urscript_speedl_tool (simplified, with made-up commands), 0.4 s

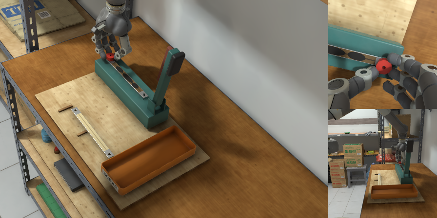R -64 979 1195, 0 100 0, -76 0 65, 17, tips 0 -19 175, 30 18 177, 0 21 178, -30 12 176. Base. Camera 1086, 8 72 69, 99 -11 0

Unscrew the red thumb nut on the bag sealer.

speedl(in_tool([-0.001, 0.012, -0.001, 0.01, -0.02, -1.09]), a=5)
rq_move(252)
set_thumb([0.000, -0.008, 0.003])
set_index([0.000, 0.000, 0.000])
set_middle([0.000, 0.004, 0.000])
set_ring([0.000, 0.003, 0.000])
set_base([0.000, 0.000, 0.000])
